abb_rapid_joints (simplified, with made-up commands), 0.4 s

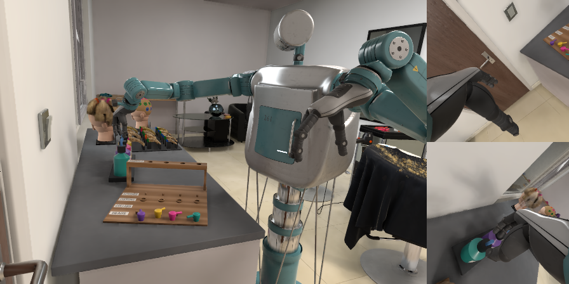R joints 78 50 -70 75 41 -103 101, 550 -478 207, 0 0 -100, 10 -99 0, 37, tips 15 20 125, 24 73 126, 6 73 125. L joints 40 69 -4 117 77 -91 14, 438 381 339, 0 0 -100, -97 26 0, 96, tips 15 12 123, 21 -106 124, 4 -106 125. Torso joints 365. Base. Camera 928 679 476, -58 -78 -24, -81 59 6
T_ROB_R: MoveAbsJ [77.6,50.3,-69.7,75.0,41.4,-102.9,101.2], v10, fine, tool0;
T_ROB_R: g_MoveTo 37.4;
T_ROB_R: Set_thumb [14.8,20.5,124.6];
T_ROB_R: Set_index [23.9,73.2,125.8];
T_ROB_R: Set_middle [6.3,72.6,125.3];
T_ROB_L: MoveAbsJ [39.6,68.7,-4.0,116.6,76.6,-90.9,14.5], v10, fine, tool0;
T_ROB_L: g_MoveTo 96.0;
T_ROB_L: Set_thumb [15.2,12.0,123.1];
T_ROB_L: Set_index [21.2,-105.6,124.2];
T_ROB_L: Set_middle [4.1,-106.2,125.3];
Set_torso [365.0];
Set_base [0.0,0.0,0.0];

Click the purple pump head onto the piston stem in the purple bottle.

T_ROB_R: MoveAbsJ [75.6,48.7,-71.2,84.8,40.3,-98.8,96.9], v200, fine, tool0;
T_ROB_R: g_MoveTo 33.7;
T_ROB_R: Set_thumb [14.8,22.1,124.6];
T_ROB_R: Set_index [23.9,71.6,125.5];
T_ROB_R: Set_middle [6.3,71.1,125.3];
T_ROB_L: MoveAbsJ [39.5,68.7,-3.9,116.6,76.6,-90.9,14.5], v10, fine, tool0;
Set_base [-0.1,-0.2,0.0];
